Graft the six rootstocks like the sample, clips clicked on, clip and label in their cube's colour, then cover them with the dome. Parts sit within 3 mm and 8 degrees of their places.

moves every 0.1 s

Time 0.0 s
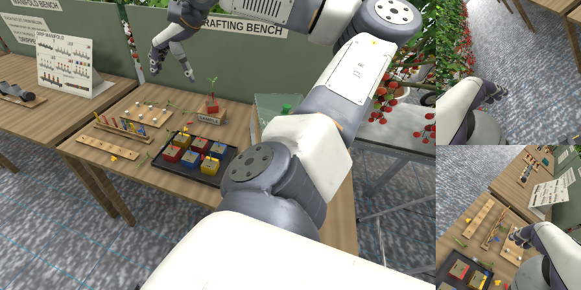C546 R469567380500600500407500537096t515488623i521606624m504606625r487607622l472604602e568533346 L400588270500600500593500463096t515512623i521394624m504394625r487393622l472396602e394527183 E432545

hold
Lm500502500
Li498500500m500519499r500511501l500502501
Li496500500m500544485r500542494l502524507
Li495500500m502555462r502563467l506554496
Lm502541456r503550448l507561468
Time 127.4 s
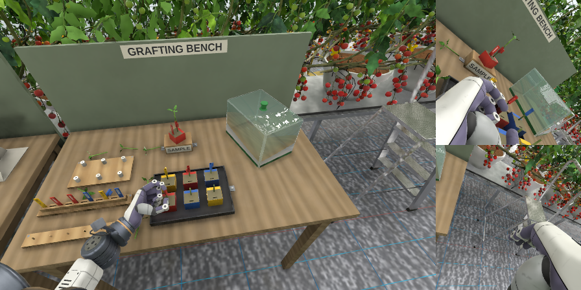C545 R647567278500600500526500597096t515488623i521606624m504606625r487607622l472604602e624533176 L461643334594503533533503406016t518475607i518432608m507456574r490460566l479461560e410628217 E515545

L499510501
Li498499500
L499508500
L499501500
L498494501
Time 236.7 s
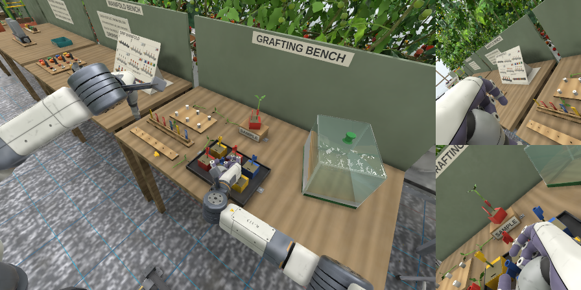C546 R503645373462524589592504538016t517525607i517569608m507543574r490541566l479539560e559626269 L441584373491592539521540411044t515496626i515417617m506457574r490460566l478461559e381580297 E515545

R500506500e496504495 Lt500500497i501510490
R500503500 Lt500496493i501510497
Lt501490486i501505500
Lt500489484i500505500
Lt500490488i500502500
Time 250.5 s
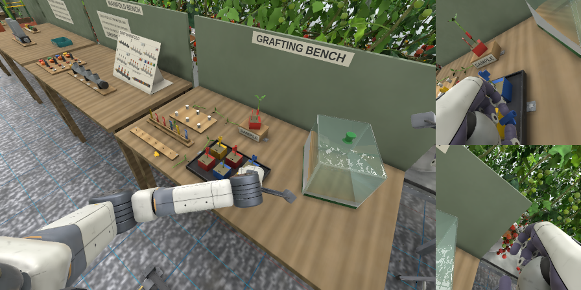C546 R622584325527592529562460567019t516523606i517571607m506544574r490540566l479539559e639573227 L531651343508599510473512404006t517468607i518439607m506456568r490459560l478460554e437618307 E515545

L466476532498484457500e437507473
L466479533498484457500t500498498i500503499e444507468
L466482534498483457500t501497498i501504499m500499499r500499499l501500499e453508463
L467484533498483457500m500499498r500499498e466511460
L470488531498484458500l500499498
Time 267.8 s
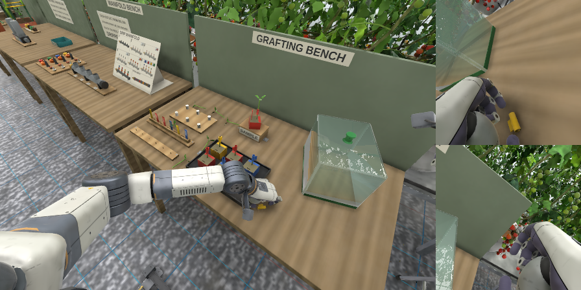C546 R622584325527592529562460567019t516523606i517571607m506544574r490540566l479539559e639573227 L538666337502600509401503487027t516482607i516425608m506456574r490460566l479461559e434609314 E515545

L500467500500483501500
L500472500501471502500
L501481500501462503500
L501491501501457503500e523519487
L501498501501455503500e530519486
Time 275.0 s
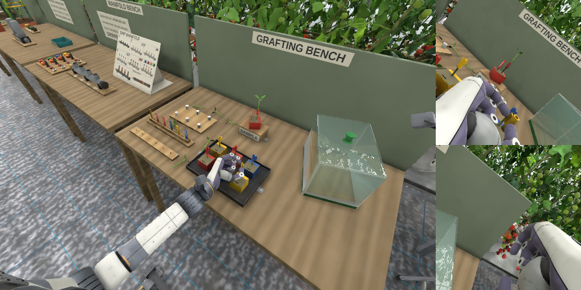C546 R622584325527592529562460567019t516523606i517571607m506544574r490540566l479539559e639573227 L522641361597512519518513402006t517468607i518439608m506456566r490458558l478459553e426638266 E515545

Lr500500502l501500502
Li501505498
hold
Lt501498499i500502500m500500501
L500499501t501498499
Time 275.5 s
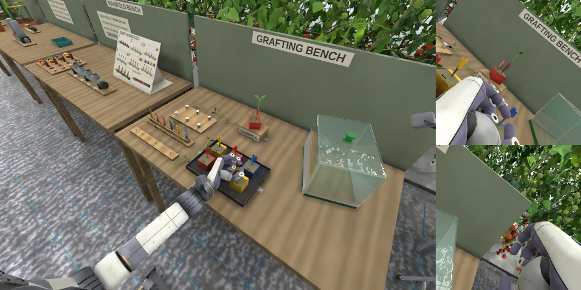C546 R622584325527592529562460567019t516523606i517571607m506544574r490540566l479539559e639573227 L522641361597513519518513402002t517467606i519444607m506456567r490458560l479459555e426638266 E515545

Lt501496500i500503501m500500507r500501506l500502505
Lt500496501i500504501
Lt500496501i501504501l500501504
Lt500497500i501503500
Lt500496500
Lt500496500
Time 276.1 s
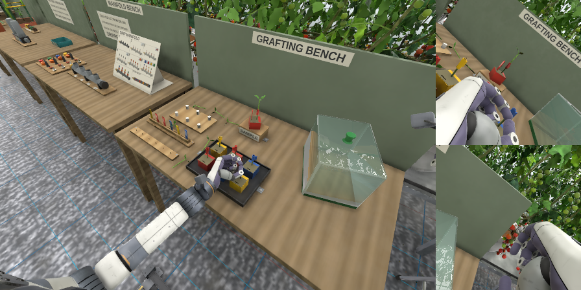C546 R622584325527592529562460567019t516523606i517571607m506544574r490540566l479539559e639573227 L522641361597513519518513402000t518461607i520448608m506456574r490459566l478461560e426638267 E515545

Lt500507500i499490500
Lt499514500i498483499
Lt500514501i498485499
Lt500509501
Lt500503499i499498500
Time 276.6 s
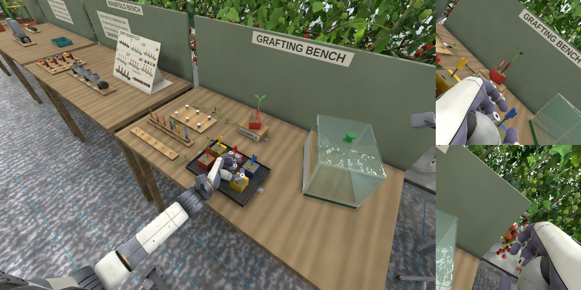C546 R622584325527592529562460567019t516523606i517571607m506544574r490540566l479539559e639573227 L522641361597513519518513402015t517474608i518432607m506456574r490459566l478461560e426638267 E515545

hold
L500497500
L500486500
L499474501500502503500
L497465504498508512500
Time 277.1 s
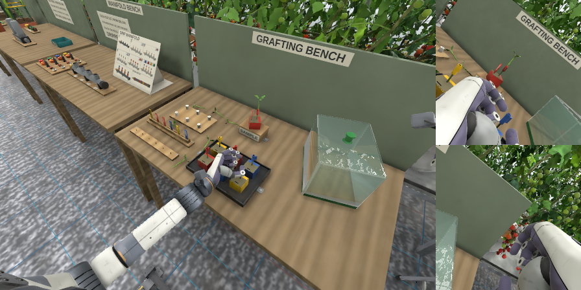C546 R622584325527592529563460567019t516523606i517571607m506544574r490540566l479539559e638573227 L522635361597515518516513402016t517475606i517431608m506456574r490459566l478461560e423636269 E515545

L494463506497514521500e437439578
L489468509495517527500e440419585
L487473509495518529500e455411576
L487476509495518529500e472416561
L487478509495519529500e487426549
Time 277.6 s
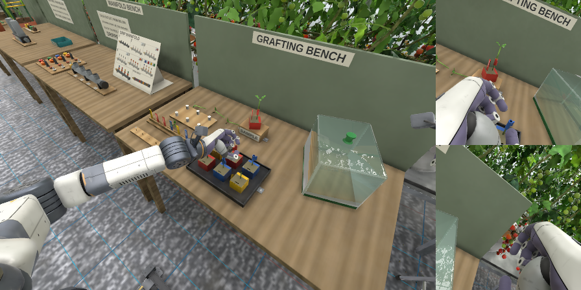C546 R622584325527592529562460567019t516523606i517571607m506544574r490540566l479539559e639573227 L517622364583555490485506401016t517475606i517431608m506456574r490459566l478461560e401603303 E515545

L487480508494519529500e499437539
L486480510494521530500e511447535
L486480511494523533500
L486482511494524535500
L485485510494524536500
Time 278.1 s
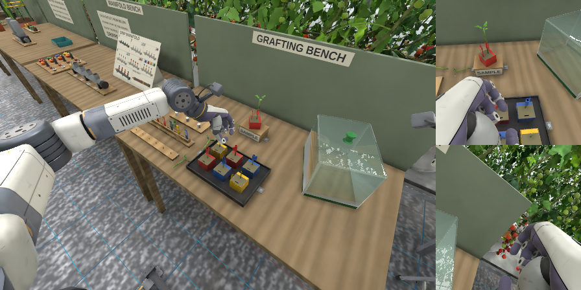C546 R622584325527592529562460567019t516523606i517571607m506544574r490540566l479539559e639573227 L508614368536585462455480413016t517475606i517431608m506456574r490459566l478461560e407578320 E515545

L484489510494524536500
L482493511494523535500
L481497511495520531500
L480502511496516525500
L480507509497510516500
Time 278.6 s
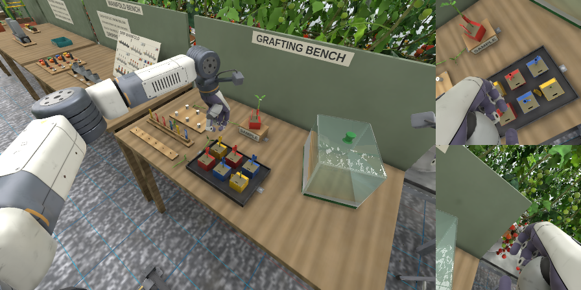C546 R622584325527592529563460567019t516523606i517571607m506544574r490540566l479539559e638573227 L497612372478585452447448433016t517475606i517431608m506456574r490459566l478461560e427565330 E515545

L481510508
L487509505
L493505503
hold
hold
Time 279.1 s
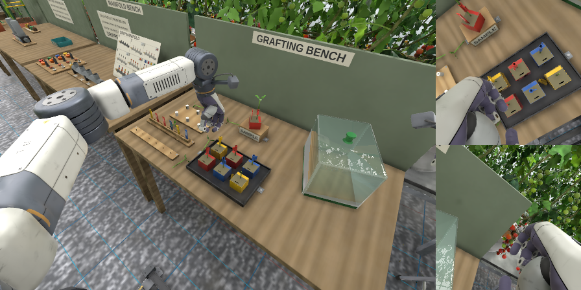C546 R622584325527592529562460567019t516523606i517571607m506544574r490540566l479539559e639573227 L493615374474584451447446434016t517475606i517431608m506456574r490459566l478461560e428565330 E515545

hold
hold
L503497496502496500500t499508501i499490500
L508495492504490500500t498514510i498482514e495494500
L516504483506482501500t499521517i498471518
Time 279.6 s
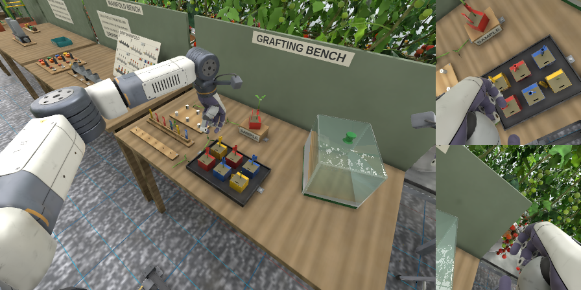C546 R622584325527592529562460567019t516523606i517571607m506544574r490540566l479539559e639573227 L494614373477585452451447430028t516482609i516422612m506456574r490459566l478461560e427565330 E515545

L524518475508476501500t500529514i500473511
L529533469509473501500t500524506
L531539468509472500500
L530543469508473500500t499505500
L526542472508474500500
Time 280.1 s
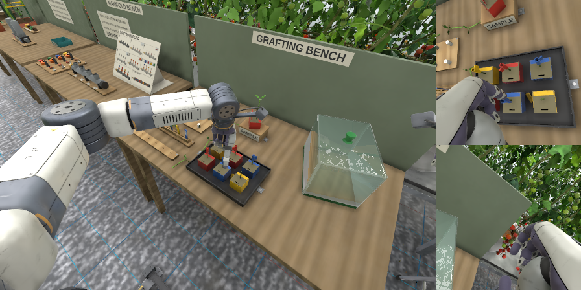C546 R622584325527592529562460567019t516523606i517571607m506544574r490540566l479539559e639573227 L509630358496591459490459409070t515513623i516399625m506456574r490459566l478461560e428571330 E515545

L521541478507478501500
L515537484506482501500e516517499
L509530491503489500500
L504523496502495500500
L501514499
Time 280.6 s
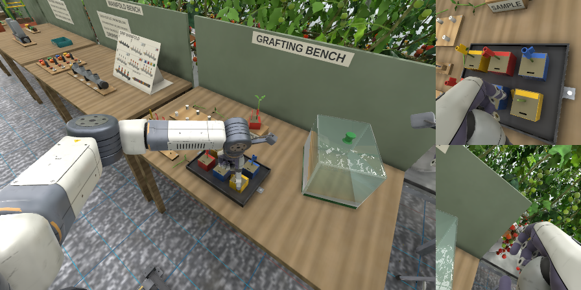C546 R622584325527592529562460567019t516523606i517571607m506544574r490540566l479539559e638573227 L515646353504594466510466407070t515512623i516399625m506456574r490459566l478461560e434580329 E515545

hold
hold
hold
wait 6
L500507500500499500500
L499513501
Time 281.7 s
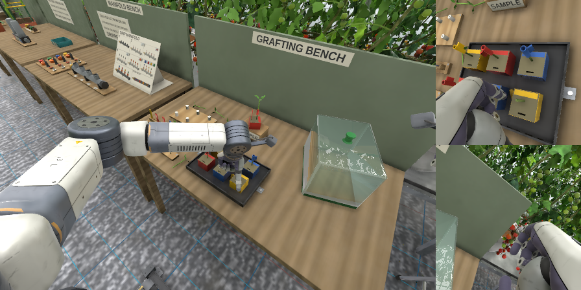C546 R622584325527592529562460567019t516523606i517571607m506544574r490540566l479539559e639573227 L515647353504594466510466406070t515512623i516399625m506456574r490459566l478461560e434581329 E515545

L499519500
L499519500
L500518500
L500515500
L500512500
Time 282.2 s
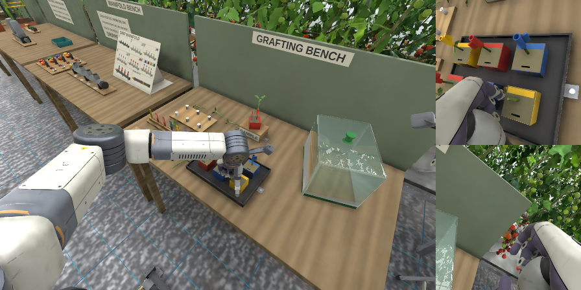C546 R622584325527592529562460567019t516523606i517571607m506544574r490540566l479539559e639573227 L514655353504594466511466407070t515512623i516399625m506456574r490459566l478461560e435585327 E515545

L500508500
L499505498
L496502495i500495498
L493502491i500494498
L491502489499500500500i500494498e490498499
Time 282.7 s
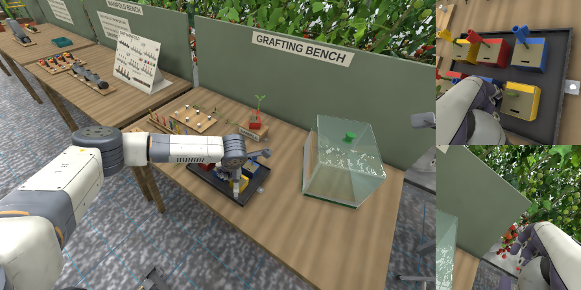C546 R622584325527592529562460567019t516523606i517571607m506544574r490540566l479539559e638573227 L513657351504594467511467406072t515512623i515395624m506456574r490459566l478461560e434586327 E515545

L490502487
L490500487i500497499
L490499486i500501500
L490500487i500502501
L491500488
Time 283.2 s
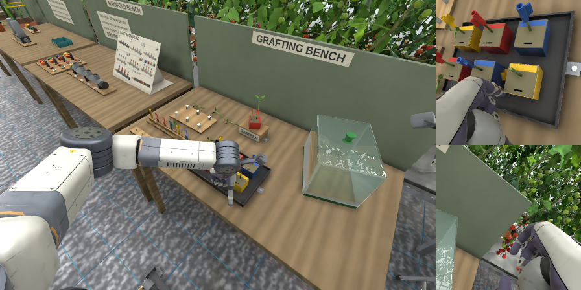C546 R622584325527592529562460567019t516523606i517571607m506544574r490540566l479539559e639573227 L508658345504594466511466407073t515512623i515393623m506456574r490459566l478461560e428586326 E515545

L492500491
L494500493
L496500495
L498497498
L500493501
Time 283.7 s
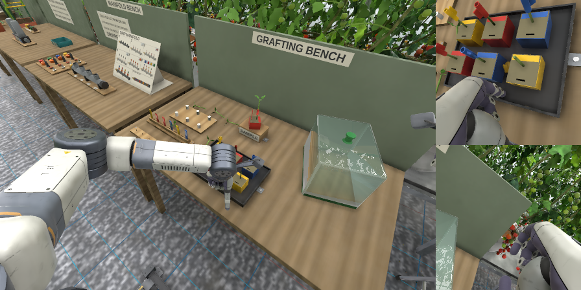C546 R622584325527592529562460567019t516523606i517571607m506544574r490540566l479539559e639573227 L506657342504594466511466407072t515512623i515394624m506456574r490459566l478461560e425586325 E515545

L501486502
L501480501
L500476501e498486504
L500476500
L500483500
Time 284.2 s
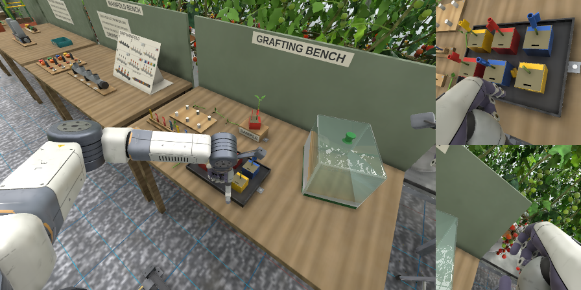C546 R622584325527592529562460567019t516523606i517571607m506544574r490540566l479539559e639573227 L506647343504594466511466407072t515512623i515394624m506456574r490459566l478461560e424581326 E515545

hold
L500499500
hold
hold
L503489503500498500500
L508480508500495500500
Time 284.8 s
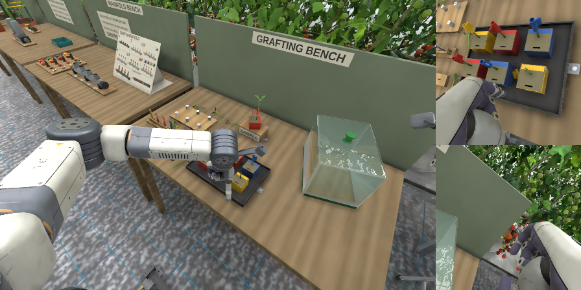C546 R622584325527592529562460567019t516523606i517571607m506544574r490540566l479539559e639573227 L506646343504594466511466407072t515512623i515394624m506456574r490459566l478461560e424580327 E515545

L521477521500490500500
L531486530500486500500
L535500533500485500500
L530513529500486500500e540504504
L518522518500490500500
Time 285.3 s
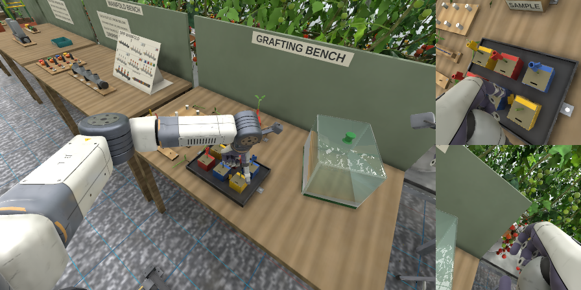C546 R622584325527592529563460567019t516523606i517571607m506544574r490540566l479539559e638573227 L519641355511594467530465411072t515512623i515394624m506456574r490459566l478461560e440579330 E515545

L508522509
L501516502
hold
hold
hold
L500506500
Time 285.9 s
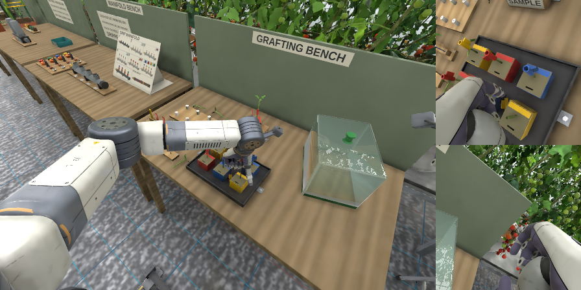C546 R622584325527592529562460567019t516523606i517571607m506544574r490540566l479539559e639573227 L521647357513594468534465412072t515512623i515394624m506456574r490459566l478461560e444582329 E515545

L500513500501499500500
L500519500
L500519500
L500517500
L500515500
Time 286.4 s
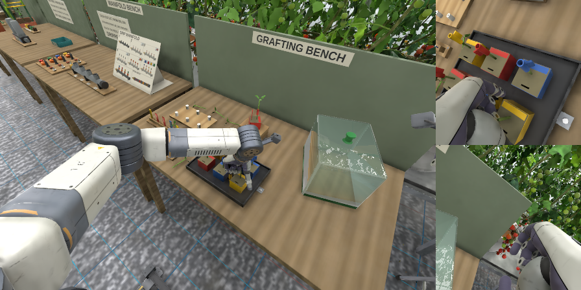C546 R622584325527592529562460567019t516523606i517571607m506544574r490540566l479539559e639573227 L521655357513594469534466412072t515512623i515394624m506456574r490459566l478461560e445586328 E515545

L500511500
L500508499
L499505497
L496502495
L494500493
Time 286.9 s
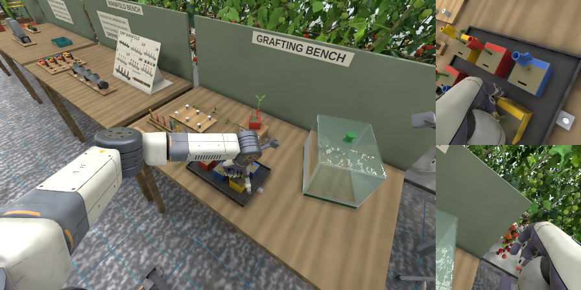C546 R622584325527592529562460567019t516523606i517571607m506544574r490540566l479539559e639573227 L521659357513594469534466412072t515512623i515394624m506456574r490459566l478461560e444588327 E515545

L492499491
L491500489
L490500488e488498500
L490500487
L490500488
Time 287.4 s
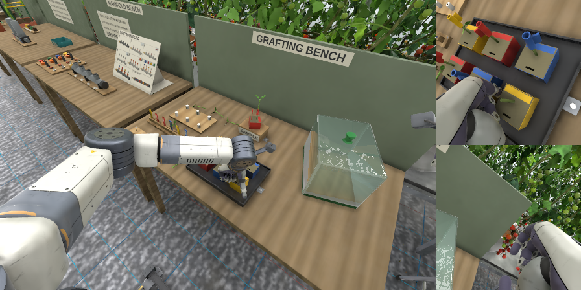C546 R622584325527592529562460567019t516523606i517571607m506544574r490540566l479539559e639573227 L517658351513594469534466412072t515512623i515394624m506456574r490459566l478461560e439587327 E515545

L491500489
L492500491
L495500493
L496500495
L499498498
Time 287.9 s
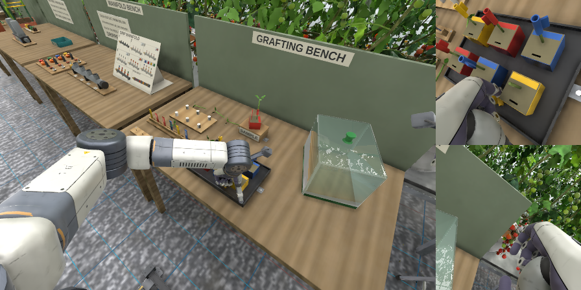C546 R622584325527592529562460567019t516523606i517571607m506544574r490540566l479539559e639573227 L513658347513594469535466412072t515512623i515394624m506456574r490459566l478461560e435588326 E515545

L501494501
L502486502
L501480501
L500475501
L500475500e498486504
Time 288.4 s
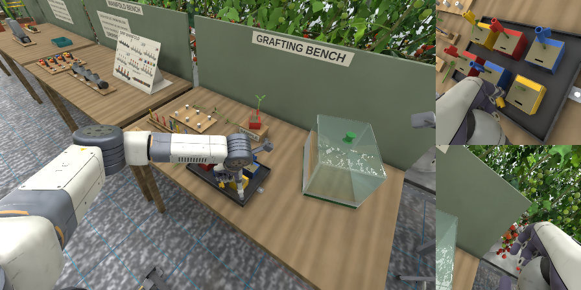C546 R622584325527592529562460567019t516523606i517571607m506544574r490540566l479539559e639573227 L514651348513594469534466412072t515512623i515394624m506456574r490459566l478461560e434585327 E515545

L499483500
hold
hold
hold
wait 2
L498491502504497500500t500485502i500511502
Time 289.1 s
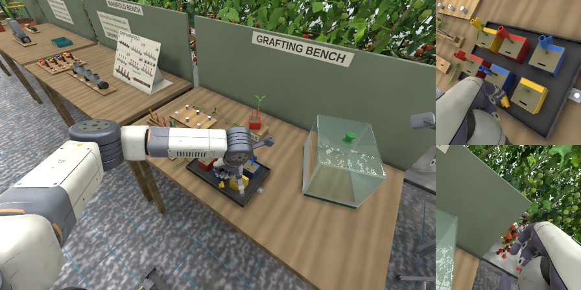C546 R622584325527592529562460567019t516523606i517571607m506544574r490540566l479539559e639573227 L513647348513594469534466412072t515512623i515394624m506456574r490459566l478461560e434582328 E515545

L494484504509492500500
L486488511517483499500t500487501i500513500
L479502515522476499500i500511492
L478518516524474499500i500511488
L481527514522477499500t500501497i501511484e503519494
